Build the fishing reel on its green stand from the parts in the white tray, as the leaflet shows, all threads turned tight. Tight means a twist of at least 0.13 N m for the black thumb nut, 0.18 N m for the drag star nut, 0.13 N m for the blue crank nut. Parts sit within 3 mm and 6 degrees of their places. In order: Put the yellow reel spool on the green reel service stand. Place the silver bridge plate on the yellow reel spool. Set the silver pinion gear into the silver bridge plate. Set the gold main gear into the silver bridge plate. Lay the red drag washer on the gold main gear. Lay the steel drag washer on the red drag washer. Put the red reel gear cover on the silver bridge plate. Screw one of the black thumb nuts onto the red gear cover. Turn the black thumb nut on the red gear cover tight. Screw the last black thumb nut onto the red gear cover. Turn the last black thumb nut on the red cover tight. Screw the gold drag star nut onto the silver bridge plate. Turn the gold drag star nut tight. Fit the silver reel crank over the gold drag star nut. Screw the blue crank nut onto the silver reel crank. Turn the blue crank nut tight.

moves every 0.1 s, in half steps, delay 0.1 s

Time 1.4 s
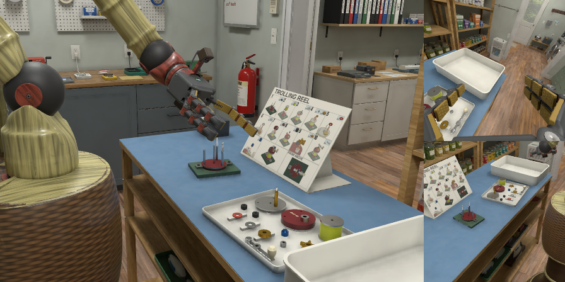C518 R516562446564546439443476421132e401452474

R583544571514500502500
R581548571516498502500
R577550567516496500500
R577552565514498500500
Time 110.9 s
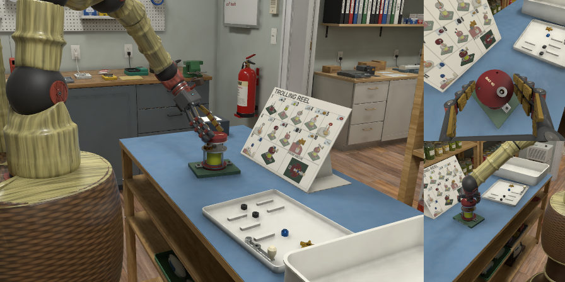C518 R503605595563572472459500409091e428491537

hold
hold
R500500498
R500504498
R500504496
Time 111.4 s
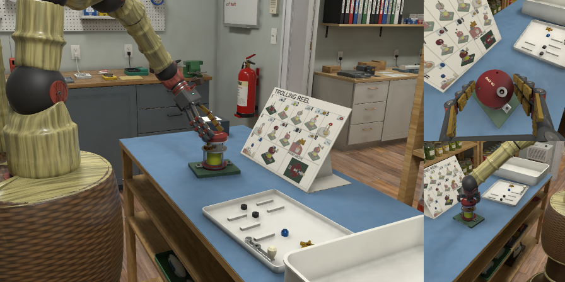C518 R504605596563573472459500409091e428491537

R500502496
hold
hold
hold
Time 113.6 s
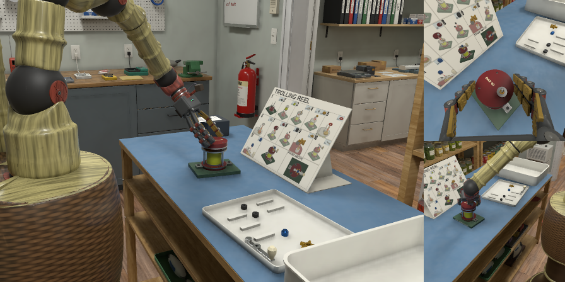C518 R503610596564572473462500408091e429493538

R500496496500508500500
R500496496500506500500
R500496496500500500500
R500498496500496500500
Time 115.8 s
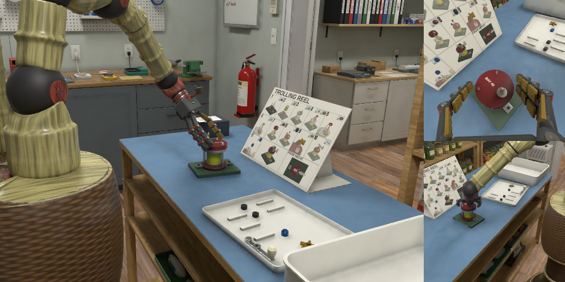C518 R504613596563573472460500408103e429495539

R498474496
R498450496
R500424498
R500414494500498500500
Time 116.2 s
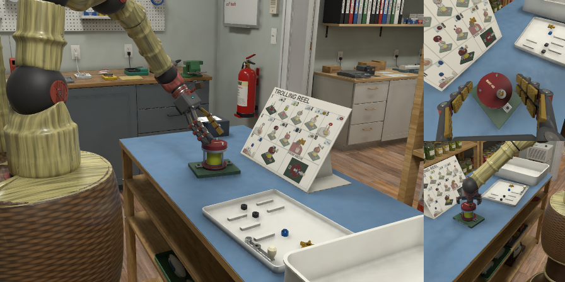C518 R503606596563573473460500408103e429492537

R504426476498480500500
R511452454498460500460
R517474430500448502460
R519488418502442504460
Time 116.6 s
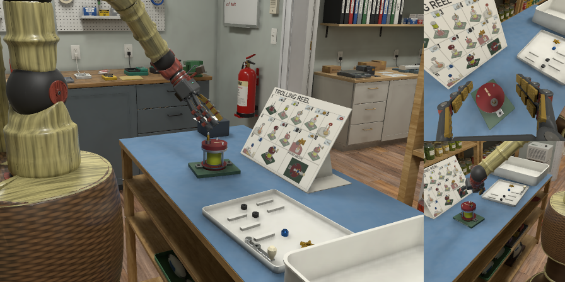C518 R505593589567573486480500402103e425480525

R519500414500438506500
R519506416498440506460
R519512420498440508460
R519514420496440510460
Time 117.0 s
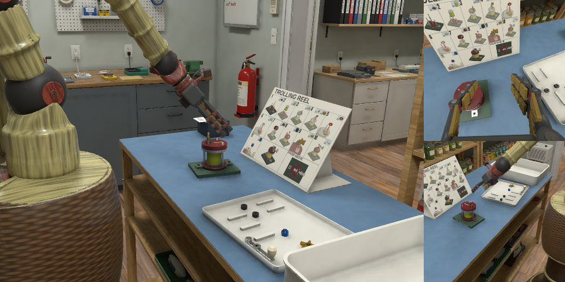C518 R510594571563576517526500403077e421471500

R521514422494440512460
R523516422492442512465
R525520424490442512500
R523522426488442512500e586470499
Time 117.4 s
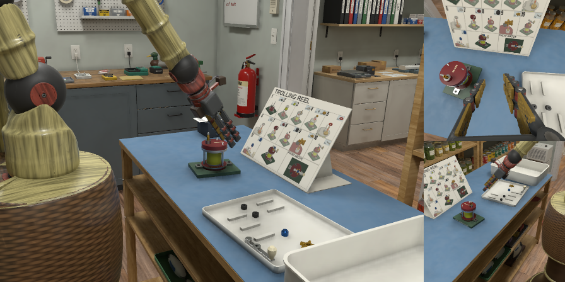C518 R514598555543582538566500425040e426463491

R521526428484442512500
R519526428482442510500
R519530432480442508500
R521530436478444508500
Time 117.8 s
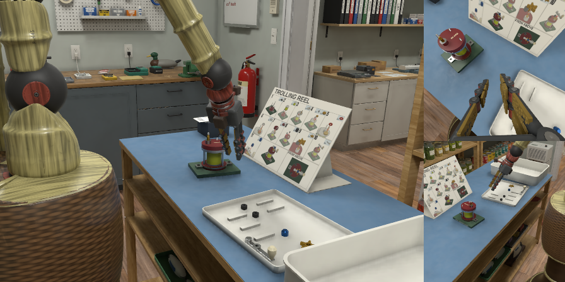C518 R518604540518589542592500461028e444458490

R521532440474444506500
R519536444472444502500
R517540448472444500500
R515542454472444496500
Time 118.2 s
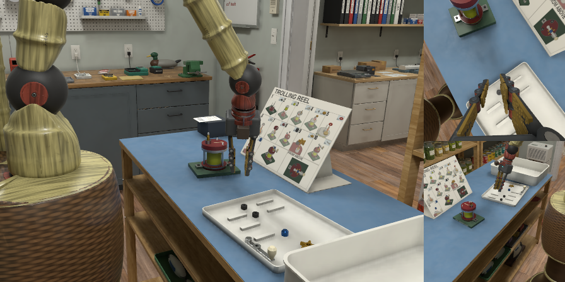C518 R522612526499596528600501502028e459462489

R513548464470446492500
R510552472472448490500
R508544486476456490500
R504534498482468490500
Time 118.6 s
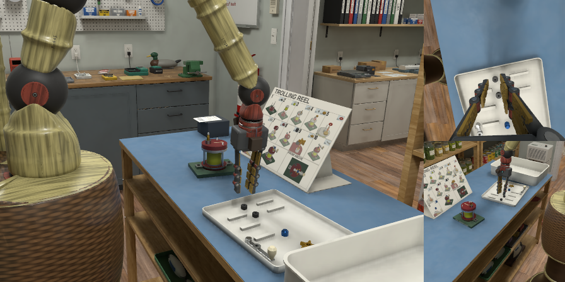C518 R525623518495600508591501541028e468468494

R502518504490482492500
R498508504496492494500
R500500504498496496500
hold
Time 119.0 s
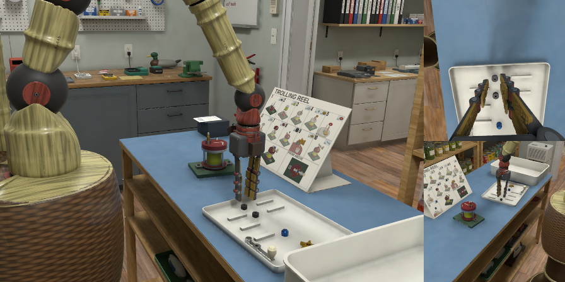C518 R525627518499600500585500552028e470471497

hold
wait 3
R498498500
R496498502
hold
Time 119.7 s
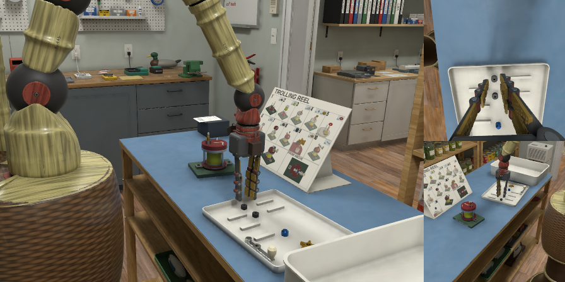C518 R525627518500600500585500552028e470471498

hold
hold
R500514498
R500528496
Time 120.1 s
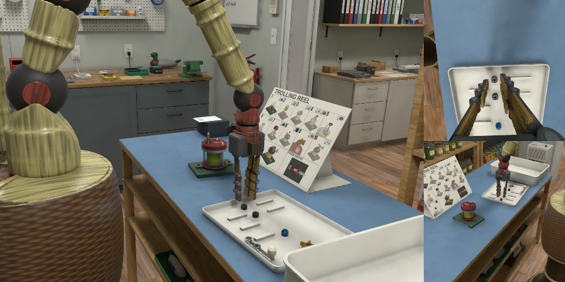C518 R525627518500600500585500552028e469471498

R498530496
R500522498
R498514498
R498506498
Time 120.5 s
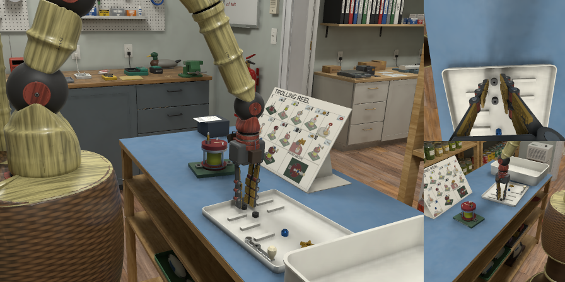C518 R525633518499600500585501552028e473475499

hold
hold
R500498500500500500482
hold
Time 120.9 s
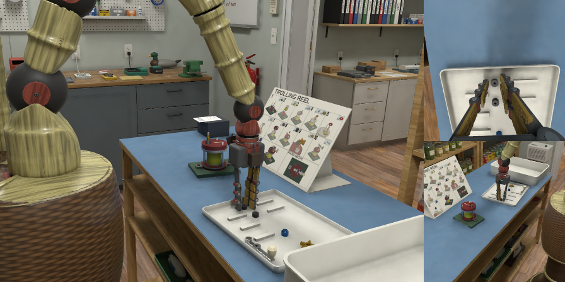C518 R525635518499600500585500552028e473476499

hold
R498496498
hold
hold
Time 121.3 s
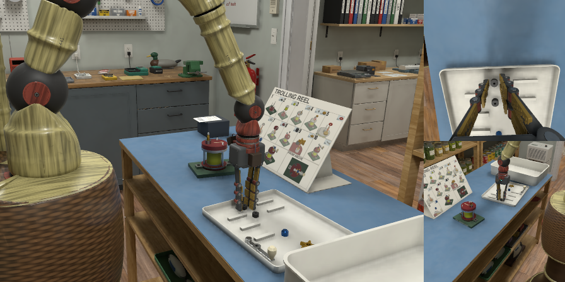C518 R525635518499600500585501552023e474476499

R498496500
hold
hold
hold
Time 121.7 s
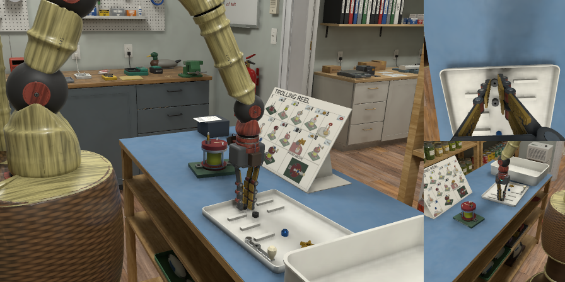C518 R525635518499600500585501552017e474476499

hold
R498498498500500500492
hold
hold
R498496500
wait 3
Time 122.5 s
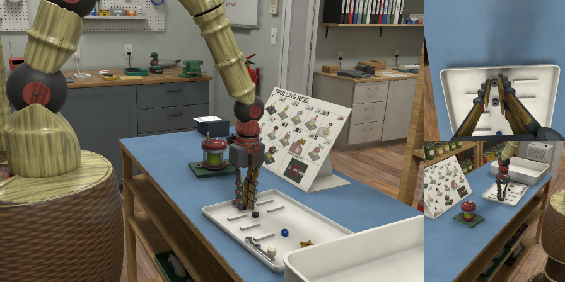C518 R525635518499600500585501552017e474476499

R498472498
R498448500500496500500
R498434504500466500500
R494436508500434500500
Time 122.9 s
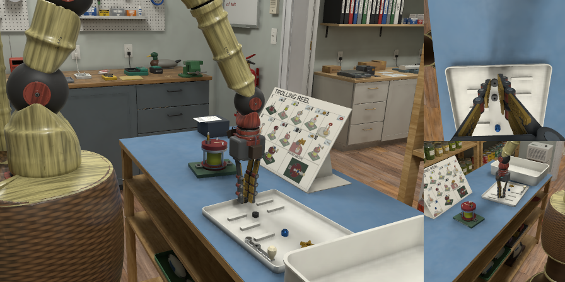C518 R525628518500600500583500556017e471472498

R494432518498414500500
R494430530498404500500
R489432544500398500500
R487438552500398502500
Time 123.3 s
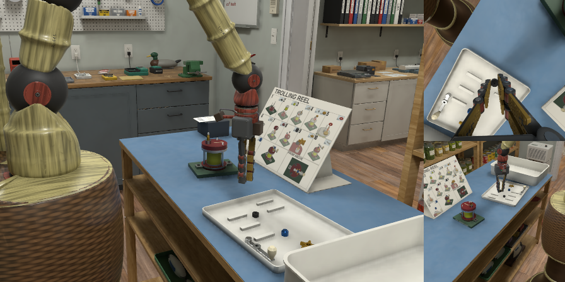C518 R524614523500600499531500595017e463464498

R485446558500398500500
R485452562500398500500
R485456566500398500500
R483462568500398502500
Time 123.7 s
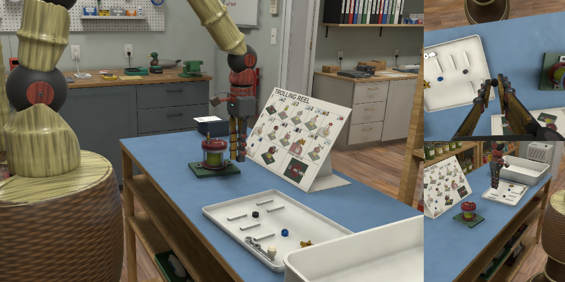C518 R522602536501600499456501590017e456459501

R481468568500398502500
R483470570502400500500
R483474572502400500500
R483476572502398500500
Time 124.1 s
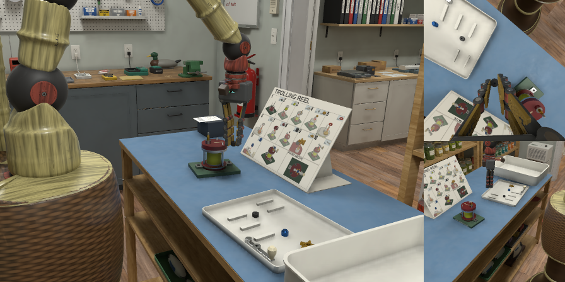C518 R518596552500600500406501534017e452458506

R483480574502398500500
R483482574500398500500
R483486574500398500500
R483488574502398500500
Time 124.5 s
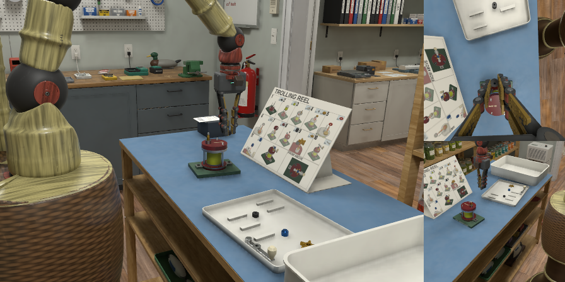C518 R515593569500600499409500459017e450459513

R483490574502398500500
R481492574502398500500
R481496574502398500500
R483502574502400500500
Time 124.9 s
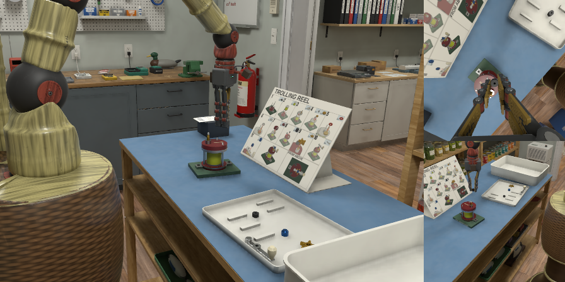C518 R511591585500600500463500407017e450462521

R483508572502400500500
R485514568502402500500
R487518552502418500500
R491518532502442500500
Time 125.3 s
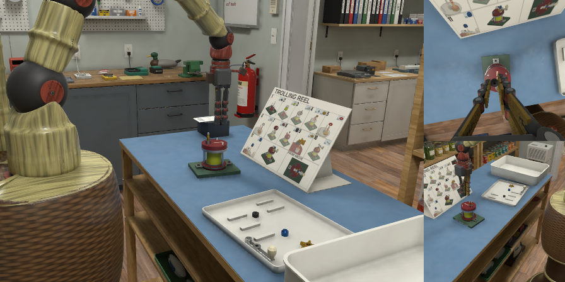C518 R508594601500600499535500406017e451468531

R496512512502466500500
R498506502502482500500
hold
hold
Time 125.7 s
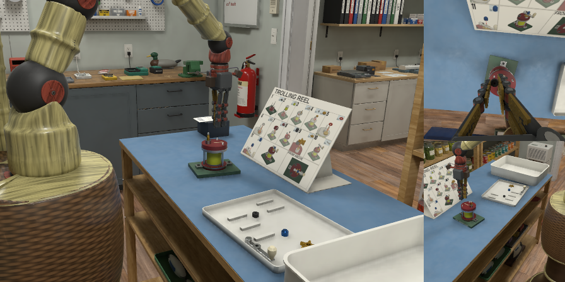C518 R507598604499600500556500417017e451471534

hold
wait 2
R500496494
hold
R500496496
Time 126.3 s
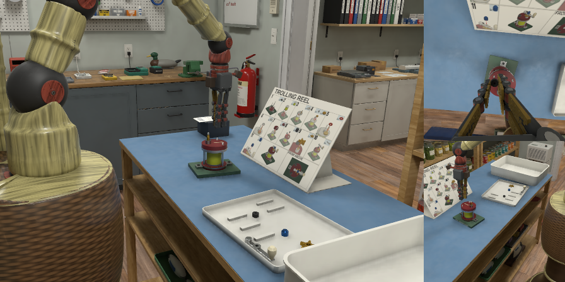C518 R507598604499600500556500417017e451471534

hold
hold
R498498498
R496504498
R496512498
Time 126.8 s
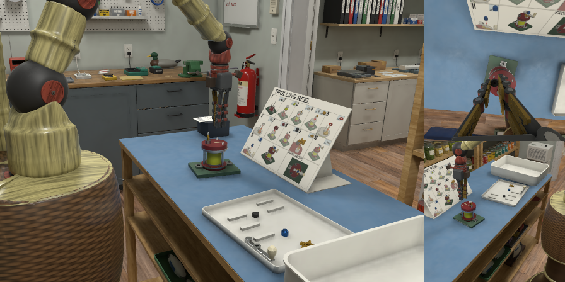C518 R507598604499600500556500417017e451471534

R498520496
R500526498
R500528498
R498522496
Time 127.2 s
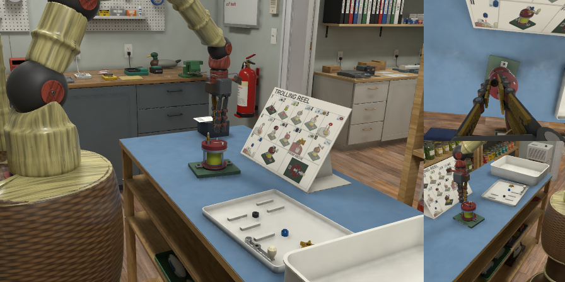C518 R507603604499600500556500417017e452473536

R498512496
R498506496
R498506496
R500506496
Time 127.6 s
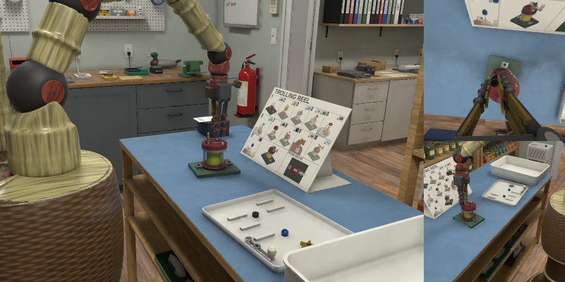C518 R507607604499600500556500417017e453475537

R500502498
R500502498
hold
hold
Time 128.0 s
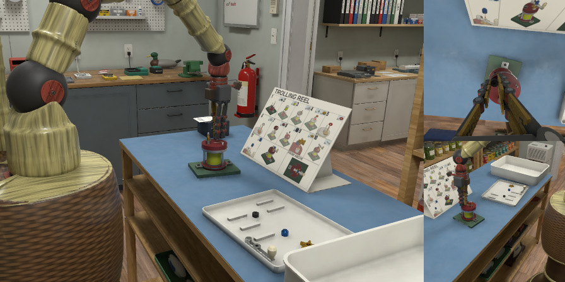C518 R506608604499600500556500417016e454476538

hold
R500498496
R500502496
hold
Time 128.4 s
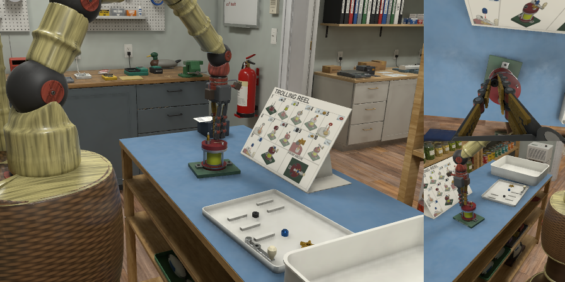C518 R506609604499600500556501417016e454476537

hold
R500498496500544500500
R500498496500590500500
R500498496500608500500
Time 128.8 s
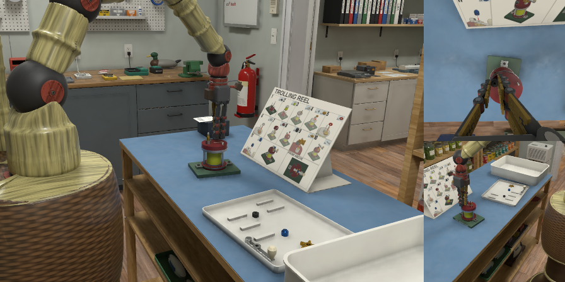C518 R506609605499600501536501407016e454476538

R500498496498610500500
R500498496498610500500
R500498494500610500500
R500498494500610500500
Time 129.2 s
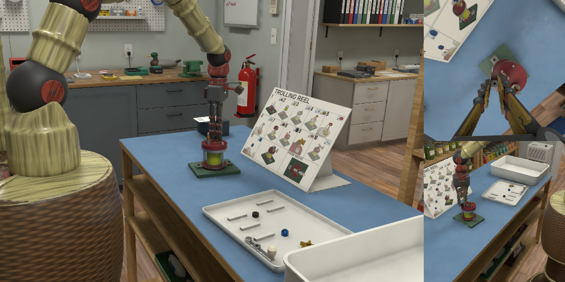C518 R506609605500600500457500410016e453476538

R500498494500610502500
R500498494500610502500
R500498494500610502500
R500498494498610500500
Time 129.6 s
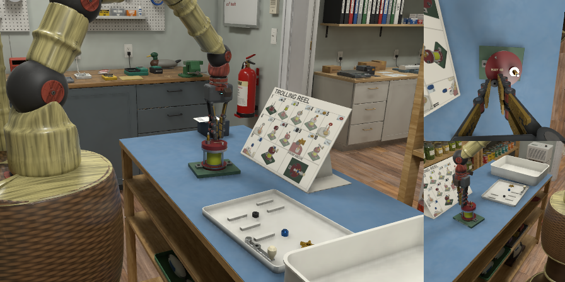C518 R507609605500600501405500470016e454476537

R500498494498612500500
R500498494500612502500
R500498494500610502500
R498498494500610500500
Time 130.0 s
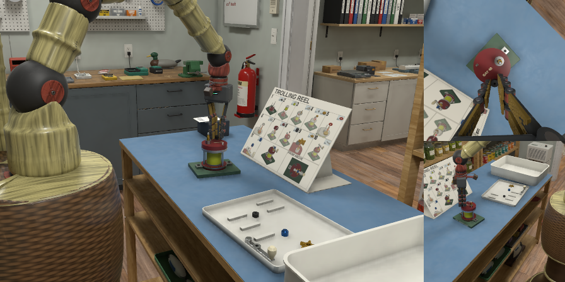C518 R507609604500600500413500549016e454476538

R498498494500610500500
R498498494500610502500
R498498494500610502500
R498498496500610502500
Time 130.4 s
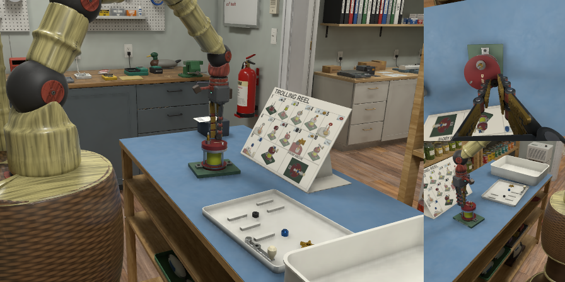C518 R507609604500600500476500597016e454476538

R498498496500610500500
R498498496500610500500
R498498496500610502500
R498498496500610502500
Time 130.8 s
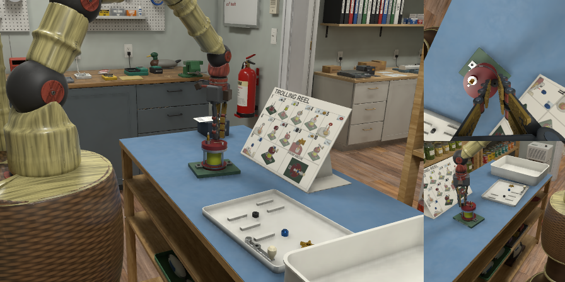C518 R507609604500600500555500583016e454476538

R500498496500608500500
R500496496498608500500
R500496496498608500500
R500496496500610500500
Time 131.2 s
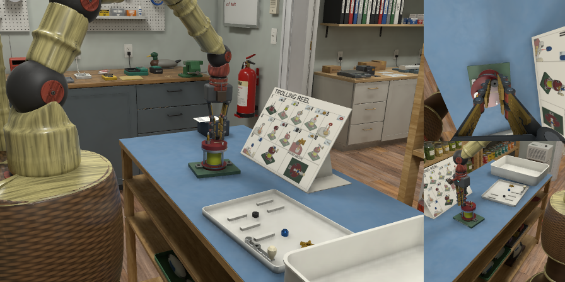C518 R506609604499600500599501517016e454476538

R500496496500602500510
R500496496500566500500
R500496496500528500500
R500496496500508500500
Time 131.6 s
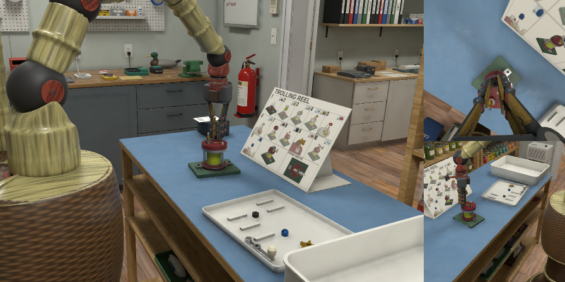C518 R506609604500600500591500458016e453476538

hold
hold
R498496498
hold
